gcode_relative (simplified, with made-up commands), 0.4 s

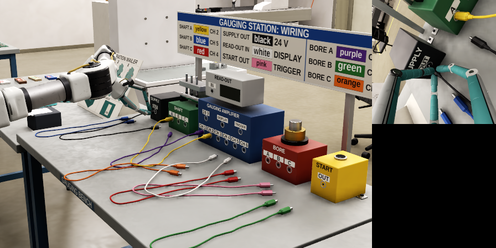R 767 249 899, 76 10 -64, -64 -9 -77, 7, tips 0 -5 197, 11 6 199, -10 7 199. Base. Camera 97 -1699 1447, 38 88 -28, 92 -39 -1

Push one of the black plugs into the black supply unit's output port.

G91 G1 X4.1 Y-0.4 Z0.9 A0.0 B0.2 C0.1 S13.9
